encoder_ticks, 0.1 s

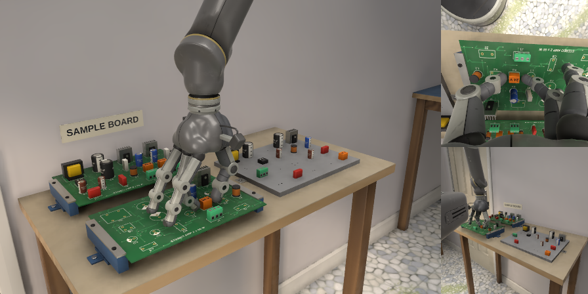R joints 3 44 1 108 -7 31 -62, 580 -12 48, 2 2 -100, 64 77 3, 30, tips 0 -28 176, 30 101 174, 0 25 178, -30 102 173. Torso joints 850. Base. Camera 395 658 404, 21 -92 -34, -98 -21 -2
2084,2548,2062,3279,1972,2402,1345,30,0,-28,176,30,101,174,0,25,178,-30,102,173,850,0,0,2048

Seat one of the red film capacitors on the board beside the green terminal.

2084,2548,2062,3279,1972,2402,1345,33,0,-28,176,30,123,159,0,25,178,-30,122,159,850,0,0,2048
